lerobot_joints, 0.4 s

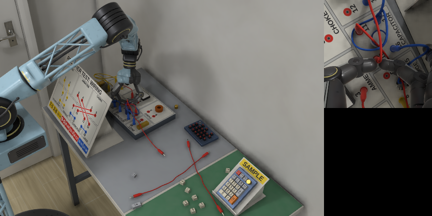R joints 15 63 40 94 -49 69 -98, 665 72 57, -32 -27 -91, -81 58 12, 3, tips 0 -14 159, 30 94 176, 0 12 163, -30 94 177. Torso joints 581. Base. Camera -205 -1207 1358, 49 58 -65, 76 -64 1
{"j1.pos": 15.2, "j2.pos": 62.7, "j3.pos": 39.7, "j4.pos": 94.0, "j5.pos": -49.4, "j6.pos": 68.7, "j7.pos": -98.3, "grip.pos": 2, "thumb_x.pos": 0.0, "thumb_y.pos": -14.2, "thumb_z.pos": 158.8, "index_x.pos": 30.3, "index_y.pos": 94.2, "index_z.pos": 176.3, "middle_x.pos": 0.0, "middle_y.pos": 11.7, "middle_z.pos": 162.8, "ring_x.pos": -30.3, "ring_y.pos": 93.9, "ring_z.pos": 177.0, "t1.pos": 580.8, "forward.pos": 0.0, "left.pos": 0.0, "turn_left.pos": 0.0}

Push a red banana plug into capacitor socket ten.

{"j1.pos": 15.6, "j2.pos": 63.4, "j3.pos": 39.4, "j4.pos": 94.1, "j5.pos": -49.8, "j6.pos": 67.1, "j7.pos": -98.1, "grip.pos": 0, "thumb_x.pos": 0.0, "thumb_y.pos": 6.3, "thumb_z.pos": 144.7, "index_x.pos": 30.3, "index_y.pos": 94.0, "index_z.pos": 176.5, "middle_x.pos": 0.0, "middle_y.pos": -21.9, "middle_z.pos": 136.2, "ring_x.pos": -30.3, "ring_y.pos": 93.6, "ring_z.pos": 176.7, "t1.pos": 580.1, "forward.pos": 0.0, "left.pos": 0.0, "turn_left.pos": 0.0}
